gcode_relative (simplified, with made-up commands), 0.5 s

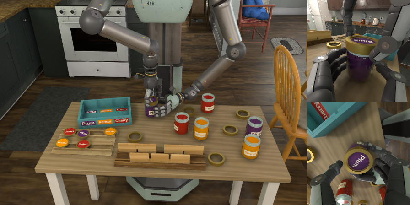R 290 -44 900, -3 1 -100, -96 29 3, 80, tips 0 -50 144, 23 47 147, 0 48 147, -23 47 146. L 288 -37 846, 52 -85 -8, -85 -52 1, 65, tips 0 46 145, 23 -37 147, 0 -36 146, -23 -37 147. Base. Camera 1536 79 1703, -83 -8 -55, -8 100 -2

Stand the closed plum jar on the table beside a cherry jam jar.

T1 G91 G1 X-2.0 Y0.0 Z-0.2 A-0.4 B0.1 C57.0 S79.7
T2 G91 G1 X0.0 Y0.3 Z0.0 A0.0 B0.0 C0.0 S49.9
